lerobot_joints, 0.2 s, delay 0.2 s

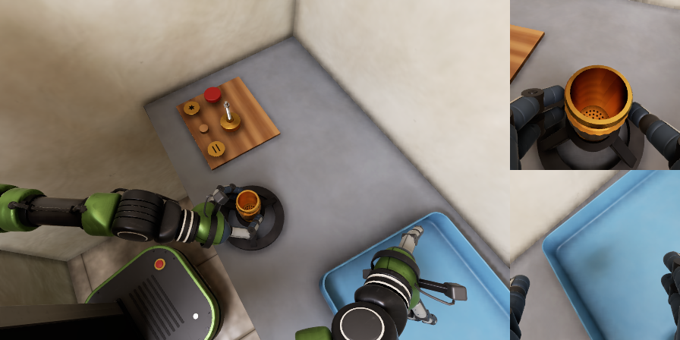R joints 24 8 90 44 -48 84, 655 -432 972, 57 -36 -74, -69 -69 -21, 126, tips 0 -75 146, 12 74 147, -12 74 147. L joints -45 -2 91 6 -28 110, 513 -109 911, 77 -1 -63, -2 -100 -1, 59, tips 0 39 145, 12 -37 146, -12 -38 146. Torso joints 734. Base. Camera 428 -285 1522, 24 34 -91, 75 -66 -5
{"right_j1.pos": 24.3, "right_j2.pos": 8.2, "right_j3.pos": 90.2, "right_j4.pos": 44.2, "right_j5.pos": -48.2, "right_j6.pos": 84.5, "right_grip.pos": 100, "right_thumb_x.pos": 0.0, "right_thumb_y.pos": -74.9, "right_thumb_z.pos": 145.6, "right_index_x.pos": 11.5, "right_index_y.pos": 73.6, "right_index_z.pos": 146.7, "right_middle_x.pos": -11.5, "right_middle_y.pos": 73.6, "right_middle_z.pos": 146.7, "left_j1.pos": -44.7, "left_j2.pos": -2.2, "left_j3.pos": 90.6, "left_j4.pos": 6.4, "left_j5.pos": -27.9, "left_j6.pos": 109.9, "left_grip.pos": 47, "left_thumb_x.pos": 0.0, "left_thumb_y.pos": 38.6, "left_thumb_z.pos": 144.8, "left_index_x.pos": 11.5, "left_index_y.pos": -37.4, "left_index_z.pos": 146.4, "left_middle_x.pos": -11.5, "left_middle_y.pos": -37.9, "left_middle_z.pos": 146.3, "t1.pos": 734.4, "forward.pos": 0.0, "left.pos": 0.0, "turn_left.pos": 0.0}

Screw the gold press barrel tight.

{"right_j1.pos": 24.4, "right_j2.pos": 8.1, "right_j3.pos": 90.3, "right_j4.pos": 44.2, "right_j5.pos": -48.2, "right_j6.pos": 84.5, "right_grip.pos": 100, "right_thumb_x.pos": 0.0, "right_thumb_y.pos": -74.8, "right_thumb_z.pos": 145.6, "right_index_x.pos": 11.5, "right_index_y.pos": 73.6, "right_index_z.pos": 146.8, "right_middle_x.pos": -11.5, "right_middle_y.pos": 73.6, "right_middle_z.pos": 146.8, "left_j1.pos": -52.8, "left_j2.pos": 4.1, "left_j3.pos": 83.6, "left_j4.pos": -39.6, "left_j5.pos": -35.7, "left_j6.pos": 163.9, "left_grip.pos": 47, "left_thumb_x.pos": 0.0, "left_thumb_y.pos": 39.1, "left_thumb_z.pos": 144.9, "left_index_x.pos": 11.5, "left_index_y.pos": -37.7, "left_index_z.pos": 146.4, "left_middle_x.pos": -11.5, "left_middle_y.pos": -38.3, "left_middle_z.pos": 146.3, "t1.pos": 734.4, "forward.pos": 0.1, "left.pos": 0.0, "turn_left.pos": 0.0}
